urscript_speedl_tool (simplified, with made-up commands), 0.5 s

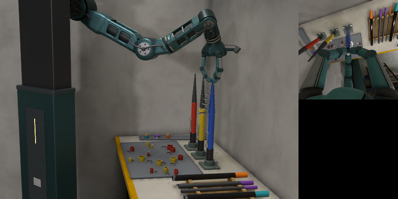R 260 179 1526, 0 100 0, -58 0 -81, 10, tips 0 -14 151, 11 7 151, -11 6 152. Base. Camera 548, 0 17 99, 100 -1 0

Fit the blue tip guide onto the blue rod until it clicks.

speedl(in_tool([0.000, -0.001, -0.030, 0.00, 0.00, 0.00]), a=5)
rq_move(242)
set_thumb([0.000, 0.003, 0.002])
set_index([-0.003, -0.002, 0.002])
set_middle([0.003, -0.003, 0.002])
set_base([0.000, 0.000, 0.000])
